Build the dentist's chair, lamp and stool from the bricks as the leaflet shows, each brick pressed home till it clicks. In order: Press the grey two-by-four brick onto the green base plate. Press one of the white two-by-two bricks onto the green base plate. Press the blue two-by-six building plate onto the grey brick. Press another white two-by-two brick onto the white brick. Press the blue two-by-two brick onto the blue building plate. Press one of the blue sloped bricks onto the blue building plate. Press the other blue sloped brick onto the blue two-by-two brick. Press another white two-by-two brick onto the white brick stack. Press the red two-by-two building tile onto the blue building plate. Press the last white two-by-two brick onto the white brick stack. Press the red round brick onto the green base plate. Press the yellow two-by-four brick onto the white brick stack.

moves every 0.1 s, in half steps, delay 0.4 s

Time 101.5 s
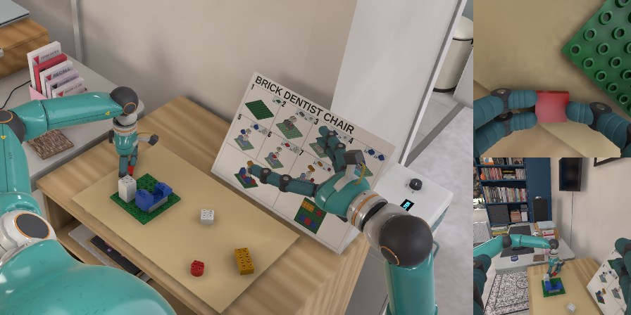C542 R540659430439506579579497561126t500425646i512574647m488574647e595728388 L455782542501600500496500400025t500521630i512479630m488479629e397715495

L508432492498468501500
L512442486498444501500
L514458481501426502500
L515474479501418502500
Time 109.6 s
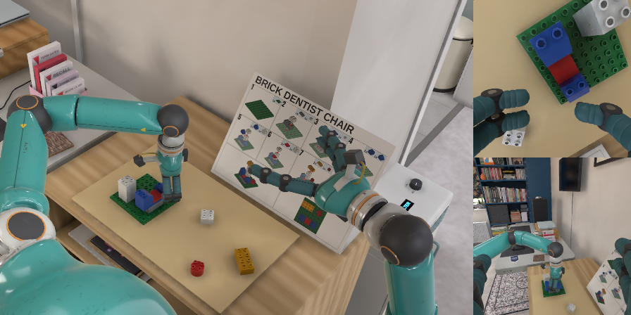C542 R540659430439506579579497561126t500425646i512574647m488574647e595728389 L484763511495599512477488596041t500530629i512471630m488471630e412706499

Lt500515513i500481514m500481514
Lt500529516i500465516m500465516
Lt500535511i500462510m500462510
Lt500527505
Lt500517499i500488499m500488499
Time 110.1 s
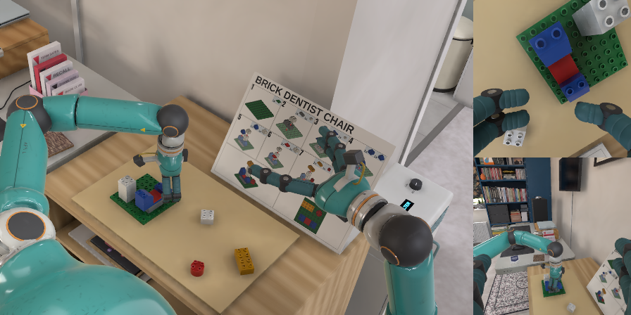C542 R540659430439506579579497561126t500425646i512574647m488574647e595728389 L484764510495599512477488597047t500533633i512468634m488468634e412706499

Lt500508498
hold
L503500501501504502500t500497500i500504500m500504500
L512500497502522504500t500488500i500512500m500512500
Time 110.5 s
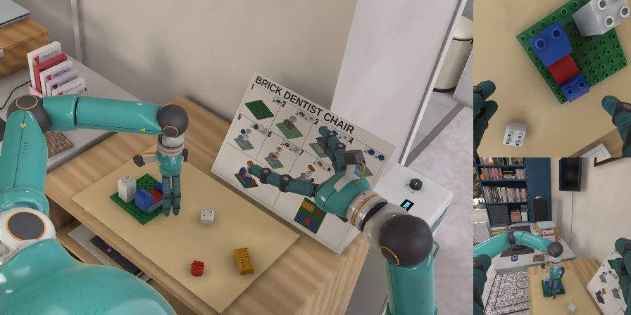C542 R540659430439506579579497561126t500425646i512574647m488574647e595728389 L484764511495599512477488596121t500567647i512429647m488429647e412706499

L523498493504546505500t500488500i500512500m500512500
L534498488505566507500t500490499i500511499m500511499
L540500487506578508500t500493500i500511500m500511500
L542502487507586512500t500495500i500511500m500511500
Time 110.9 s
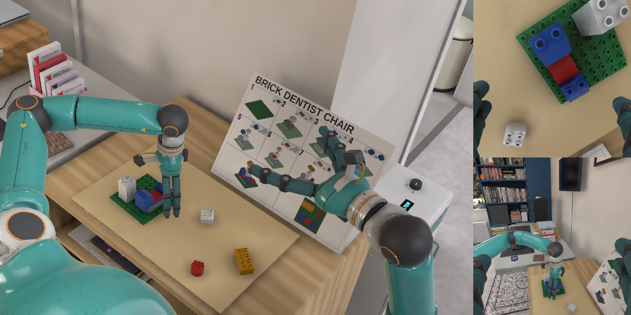C542 R540659430439506579579497561126t500425646i512574647m488574647e595728389 L484764511495599512478487597126t500574646i512427647m488427647e412706499

L542500487508586514500t500495500i500512500m500512500
L542500487506586515500t500494500i500511500m500511500
L540502487507584517500t500493500i500512500m500512500e539494501
L542502487510584518500t500492500i500512500m500512500e543490499
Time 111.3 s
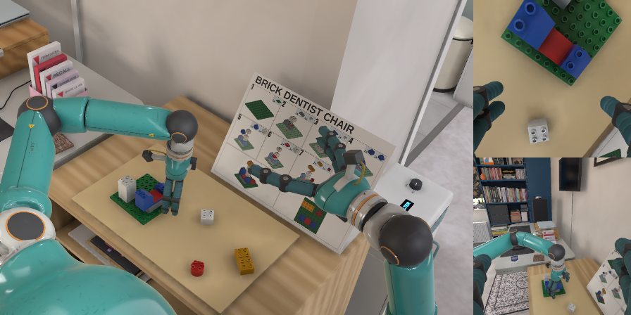C542 R540659430439506579579497561126t500425646i512574647m488574647e595728389 L491763509496598517523484596100t500560646i512442647m488443647e418707500

L542502487510584518500t500491500i500512500m500512500
L538508488508578518500t500491500i500505500m500505500
L533518491508568518500t500491500i500505500m500505500
L523528493505546513500t500491500i500504500m500504500
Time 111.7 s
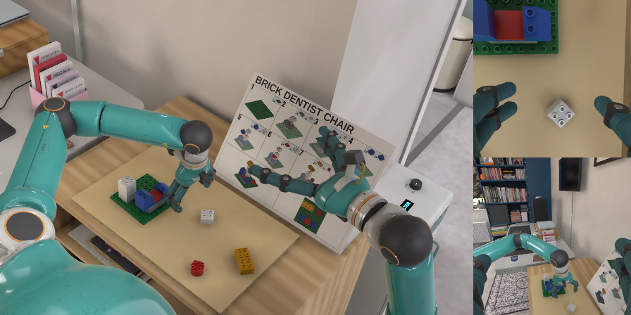C542 R540660430439506579579497561126t500425646i512574647m488574647e595728389 L500764506498597524577486562080t500553646i512456647m488456647e426707500

L511532495502522506500t500489500
L502522499t500493499i500507499m500507499
L499508498500502500500t500498500i500501500m500501500
Lt500494499i500504499m500504499
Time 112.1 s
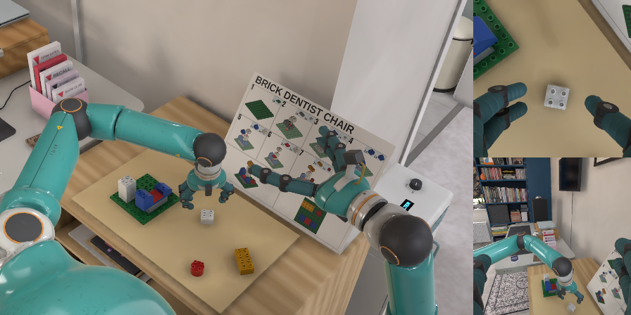C542 R540659430439506579579497561126t500425646i512574647m488574647e595728389 L508765504500595531600497509060t500543646i512466647m488466647e435707500

L500500500t500498500i500498500m500498500
L500502500
L501514502502498499500
L499528503504498500500
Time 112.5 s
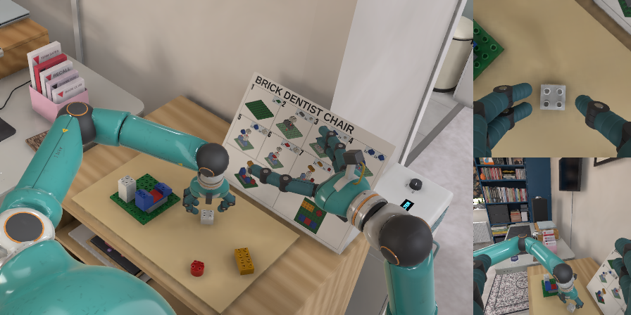C542 R540659430439506579579497561126t500425646i512574647m488574647e595728389 L510770503500595532600500498045t500534645i512471646m488471646e436709500

L498534501
L500530500
L500518500
hold
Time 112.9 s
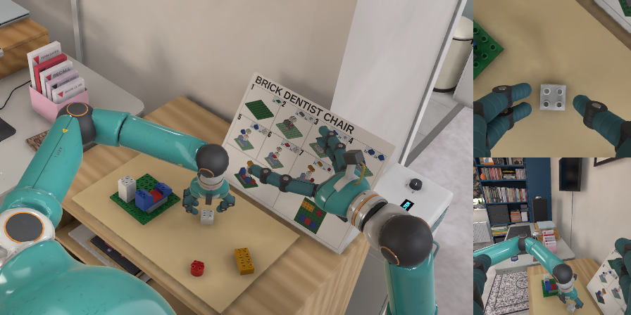C542 R540659430439506579579497561126t500425646i512574647m488574647e595728389 L510771503500595533600500499044t500531645i512470646m488470646e436710500

hold
hold
Lt500492500i500508500m500508500
Lt500488500i500511500m500512500
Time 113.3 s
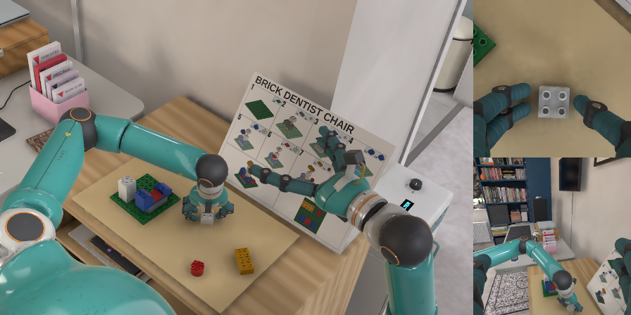C542 R540660430439506579579497561126t500425646i512574647m488574647e595728389 L510777503500594534600501499044t500531645i512470646m488470646e437713500

Li500511500
Lt500493498i500505499m500505499
Lt500484493i500512496m500512496
Lt500474487i500520492m500520492
L500488500t500473487i500521492m500521492
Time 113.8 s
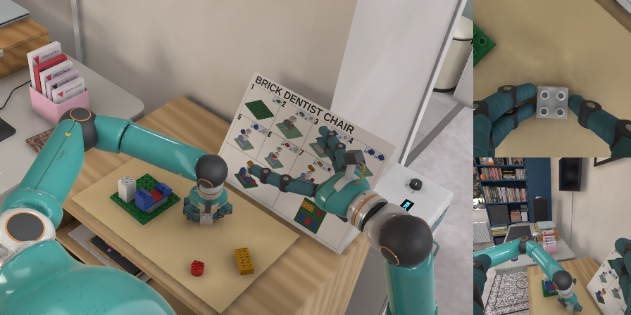C542 R540659430439506579579497561126t500425646i512574647m488574647e595728389 L509777503500594534600500499028t500523646i512477647m488478647e437713500

L498466501t500473487i500523491m500523491
L484448504500506500500
L463442509498516501500
L438448517496526502500e416462501
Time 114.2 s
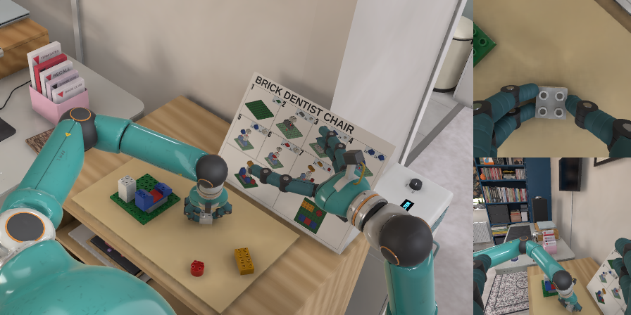C542 R540659430439506579579497561126t500425646i512574647m488574647e595728389 L509777503500594534600500499025t500521644i512478646m488478646e437713500

L416462522496534502500e389466494
L404472525498538501500e378474484
L402476524498538501500e378476473
L402476526498538501500e375474461
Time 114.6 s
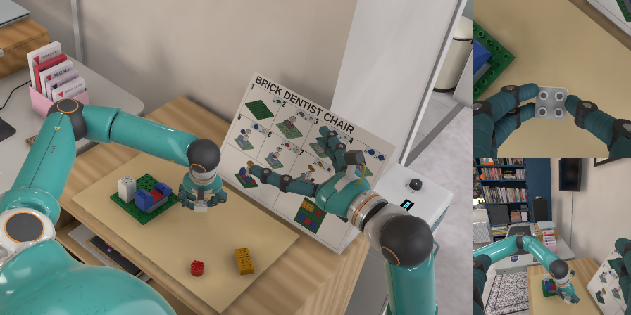C542 R540659430439506579579497561126t500425646i512574647m488574647e595728389 L504766505502594533600501491025t500521644i512478646m488478646e431708500

L401474527498540501500e381472450
L401476527500540500500
L402476526502540499500
L418488521502534499500
